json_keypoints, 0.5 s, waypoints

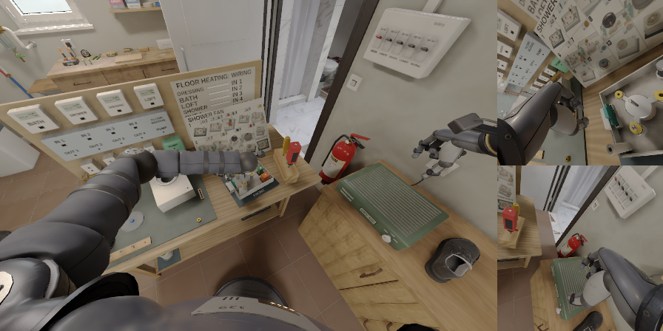R 470 -400 387, 0 0 -100, 99 -14 0, 37, tips 15 11 124, 15 82 126, 6 44 74, -10 40 66, -22 39 60. L 545 173 113, -11 18 -98, -63 -77 -7, 7, tips 15 -31 125, 15 -63 125, 6 -43 74, -10 -40 66, -21 -39 59. Base. Head 8 50. Camera 126 11 718, 64 9 -77, 14 -99 0
{"right": {"points": [469.2, -400.1, 507.5, 441.5, -395.8, 387.4, 497.5, -404.0, 387.6], "thumb": [15.1, 11.2, 124.4], "index": [15.4, 82.0, 125.7], "middle": [6.0, 43.5, 74.0], "ring": [-9.9, 39.9, 66.0], "little": [-21.7, 39.2, 59.6]}, "left": {"points": [557.8, 150.7, 230.6, 536.7, 162.3, 112.3, 553.6, 182.9, 114.3], "thumb": [15.0, -31.2, 124.6], "index": [15.5, -62.5, 125.3], "middle": [6.4, -43.3, 74.3], "ring": [-9.9, -39.9, 65.7], "little": [-21.0, -39.1, 59.5]}, "base": [0.0, 0.0, 0.000], "head": [0.138, 0.873]}

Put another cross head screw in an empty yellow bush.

{"right": {"points": [469.2, -400.6, 507.4, 441.6, -396.5, 387.3, 497.5, -404.6, 387.5], "thumb": [15.0, 10.9, 124.4], "index": [15.4, 82.7, 125.8], "middle": [6.0, 43.7, 73.9], "ring": [-9.9, 39.9, 66.1], "little": [-21.5, 39.2, 59.2]}, "left": {"points": [485.2, 325.1, 223.5, 462.6, 334.0, 105.2, 477.7, 356.2, 107.0], "thumb": [15.1, -31.0, 124.6], "index": [15.4, -62.7, 125.3], "middle": [6.3, -43.3, 74.4], "ring": [-9.9, -39.8, 65.7], "little": [-20.7, -39.2, 59.6]}}
